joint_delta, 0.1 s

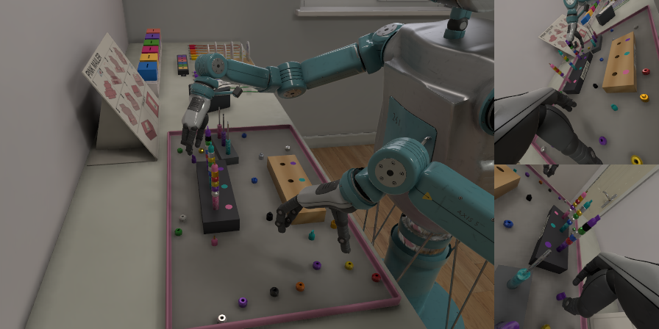R joints 71 24 -37 71 64 -76 -37, 663 -171 57, 11 -5 -99, 50 87 1, 16, tips 15 25 124, 15 69 125, 7 43 74. L joints 53 66 -36 128 72 -70 11, 466 239 88, 0 0 -100, -76 65 0, 96, tips 15 12 123, 21 -106 124, 4 -106 125. Torso joints 204. Base. Camera 686 693 547, -17 -83 -54, -98 18 3

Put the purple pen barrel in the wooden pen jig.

R542479512420542459483499t500500500i500500500m500500500
